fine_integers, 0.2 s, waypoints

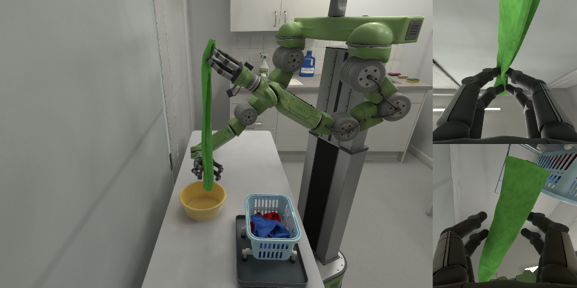R 577 -17 234, 16 98 14, -92 20 -32, 60, tips 18 -38 147, 18 38 146, -18 38 147, -18 -39 146. L 551 -10 698, 78 -28 56, 41 90 -13, 0, tips 17 7 147, 18 -10 147, -18 -7 147, -18 8 148. Base. Camera 904 804 821, -36 -82 -45, -91 41 -2
57675,-1747,23449,-11407,9659,8743,6002,1826,-3829,14686,1842,3774,14649,-1842,3827,14656,-1842,-3858,14623,55079,-1000,69837,934,9834,-4580,47,1689,682,14749,1842,-965,14709,-1842,-688,14734,-1842,795,14827,0,0,0

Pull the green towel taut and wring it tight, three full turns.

57636,-2166,23437,-11208,9910,8242,6032,1830,-3886,14648,1842,3762,14644,-1842,3855,14714,-1842,-3861,14642,55040,-1012,70685,888,9571,-4613,0,1891,-3336,11739,1842,4172,10270,-1842,4276,10159,-1842,-4309,10040,-1,0,-2
